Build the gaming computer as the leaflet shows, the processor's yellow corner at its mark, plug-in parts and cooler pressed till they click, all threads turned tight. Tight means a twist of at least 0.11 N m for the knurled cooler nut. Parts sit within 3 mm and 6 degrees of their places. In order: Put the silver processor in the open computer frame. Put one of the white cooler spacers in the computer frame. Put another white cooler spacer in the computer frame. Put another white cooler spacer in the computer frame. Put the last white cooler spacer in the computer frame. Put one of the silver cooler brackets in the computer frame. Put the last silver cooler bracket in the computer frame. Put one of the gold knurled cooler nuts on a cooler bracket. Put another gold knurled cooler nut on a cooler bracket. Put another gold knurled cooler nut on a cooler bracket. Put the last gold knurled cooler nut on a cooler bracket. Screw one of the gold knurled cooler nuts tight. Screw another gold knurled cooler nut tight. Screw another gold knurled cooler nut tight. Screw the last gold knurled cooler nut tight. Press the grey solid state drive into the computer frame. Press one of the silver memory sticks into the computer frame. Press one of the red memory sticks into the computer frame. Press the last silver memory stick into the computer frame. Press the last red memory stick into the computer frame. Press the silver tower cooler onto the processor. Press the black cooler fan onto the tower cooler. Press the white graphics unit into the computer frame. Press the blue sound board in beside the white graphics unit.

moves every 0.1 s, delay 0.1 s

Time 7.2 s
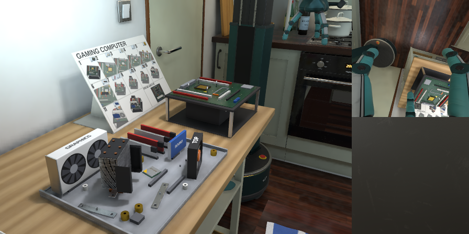C524 R623549545500600500431500427148t500416653i573542653m427542653e594490596

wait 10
R500497500
R500490500e500491500
R500482500e500483500
R500477500e500479500
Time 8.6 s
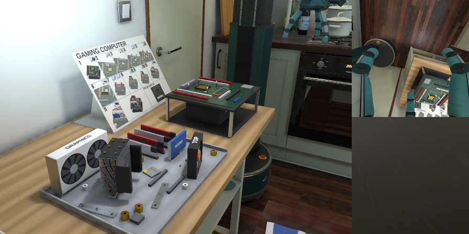C524 R623546545500600500431500427148t500416653i573542653m427542653e595489596

R500479501e500481500
R500484501e500481500
hold
hold
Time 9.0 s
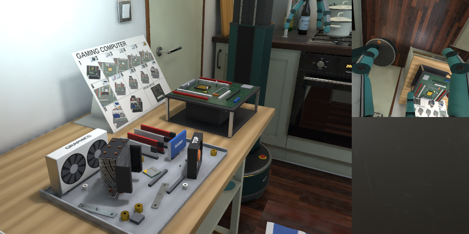C524 R623538545500600500431500427148t500416653i573542653m427542653e595480596

hold
hold
hold
R487499491499508497500t500503500i497498500m503498500
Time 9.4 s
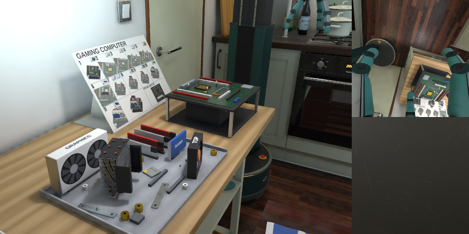C524 R623539545500600500431500427148t500416653i573542653m427542653e595479596

R473499482498516494500t500509500i493496500m507496500
R462501480498524493500t500512500i490494500m510494500
R459501484498528494500t500510500i491495500m509495500
R459501495498529495500t500507500i491495500m509495500
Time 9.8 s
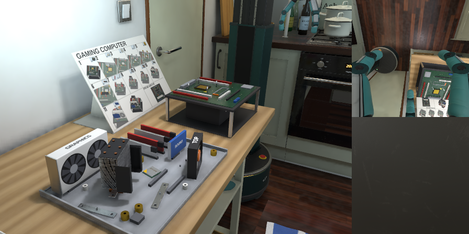C524 R612539539507600497415504447131t500426653i564537653m436537653e586484596

R460500506498529497500t500505500i491495500m509495500
R461500517498528499500t500505500i491495500m509495500
R459500524498528500500t500506500i491495500m509495500
R458500528497527500500t500507500i490494500m509495500
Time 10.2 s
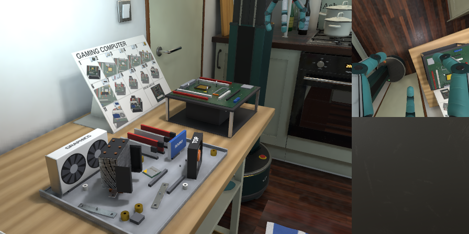C524 R595539542508599490401507486109t500434653i553531653m447531653e575504605

R459500530497526500500t500508500i490494500m510494500
R460500531498525500500t500508500i490494500m510494500
R460500532498524501500t500508499i490494495m510494496
R461500532498523502500t500508500i490494491m510494491
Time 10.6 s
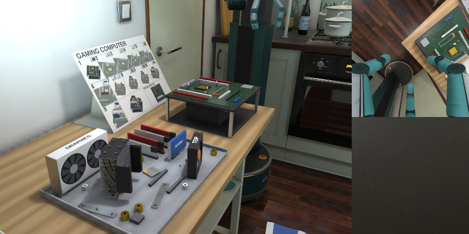C524 R578539555504599484403508523085t500444653i541524653m458524653e567520619

R462500532498523501500t500508500i490494487m510494487
R461500531498523501500t500511496i496498493m507496490
R460500532498522501500t500512491i496498493m504498493
R460501531498521502500t500511489i497498496m502499496
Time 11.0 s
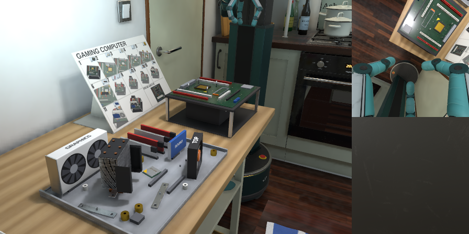C524 R561539568497598480416508554059t500456650i531518641m471517640e562529633

R460501531498521502500t500511489i499499499m501500499
R461500531497521501500t500512496i490494495m510494494
R461500531497520501500t500499501i499500499m501500500
R460500531497518501500t500499497m499501500
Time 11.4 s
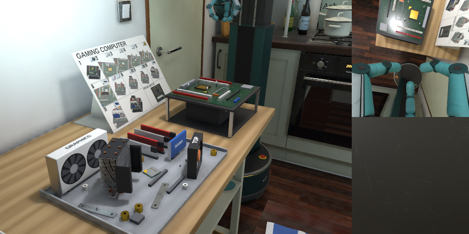C524 R545539581489597478436510576040t500471640i524514636m476514635e559534644

R460500531497517501500t500498497
R460501530497516501500
R460501530497515502500t500500499
R460500530497513502500
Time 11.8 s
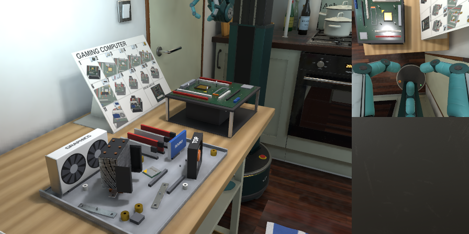C524 R528539594483596477456514589046t500468637i527516637m473516636e557537654

R460500530497511502500
R464500527498509502500
R469500523498507502500
R480500514499504501500
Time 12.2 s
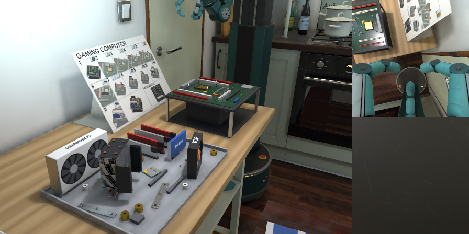C524 R512539607477594475469517594046t500468637i527516637m473516636e554538661

R492500505500502501500
hold
hold
hold
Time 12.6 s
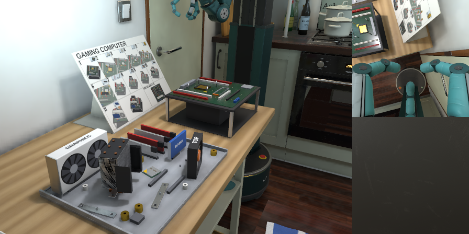C524 R508539609476594475472517594046t500468637i527516637m473516636e553538663

hold
B500500501
B502500507
B505500516
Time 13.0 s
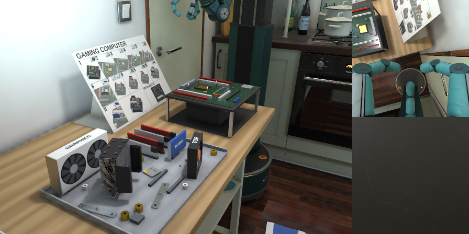C524 R508539609475594476472517594046t500468637i527516637m473516636e553538663

B509500527
R500501498 B512500537
B515501546
B518501554
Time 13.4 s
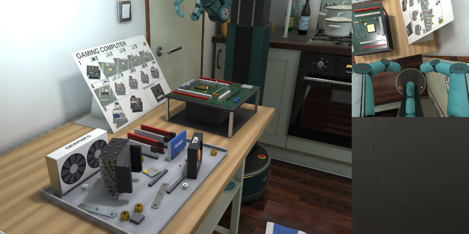C524 R513539599478594473464517592046t500468637i527516637m473516636e553538658

B520501561
R501500499 B522501567
B524502573
B526502579
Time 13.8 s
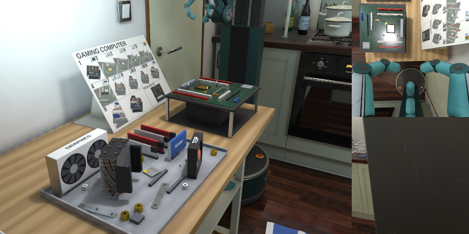C524 R526539581483594470448517584046t500468637i527516637m473516636e554538646

B526502581
B527502582
B528502584
B527502584
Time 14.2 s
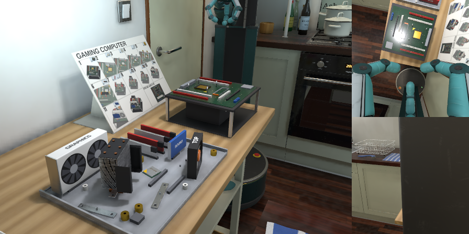C524 R547539560490594467430517569046t500468637i527516637m473516636e559538631

B527502583
B526502580
B525502576
B523502570
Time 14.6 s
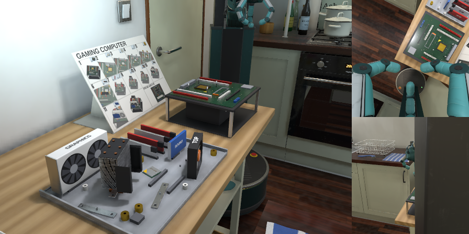C524 R573539545499594466415517550046t500468637i527516637m473516636e568538616

B521502564
B519501557
B516501549
B514501541
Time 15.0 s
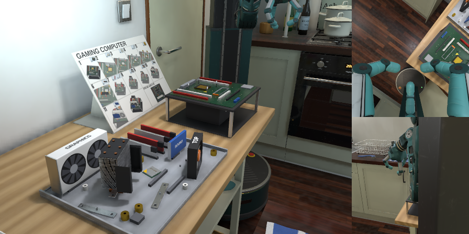C524 R594539538505594466407517534046t500468637i527516637m473516636e577538607

R499500501 B511501532
B507501523
B504501513
R498499501
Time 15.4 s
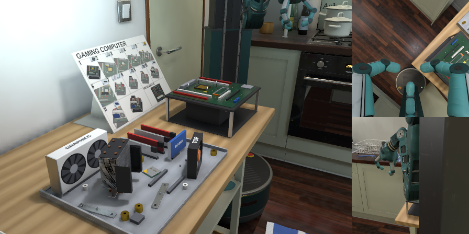C524 R605539536508594466405517526046t500468637i527516637m473516636e582538603

B500501501
B500501502
B501501505
B502501507
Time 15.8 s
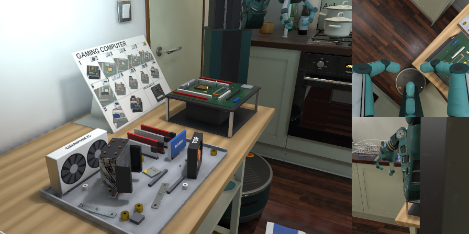C524 R605539536508594466405517525046t500468637i527516637m473516636e582538602

B503501508
B503501509
B503501510
B504501511
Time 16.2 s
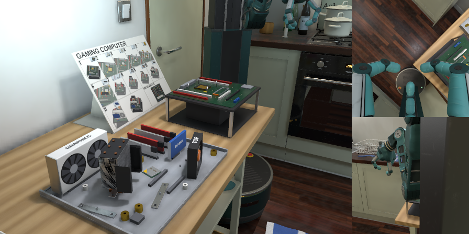C524 R608539535509594467404517523046t500468637i527516637m473516636e584538601

B505501512
B505501513
B504501514
B505501515
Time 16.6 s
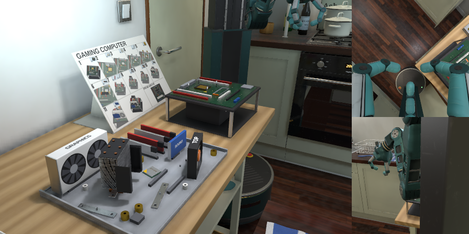C524 R613539535510594467403517519046t500468637i527516637m473516636e586538600

B505501516
B506501517
B506501517
B506501517
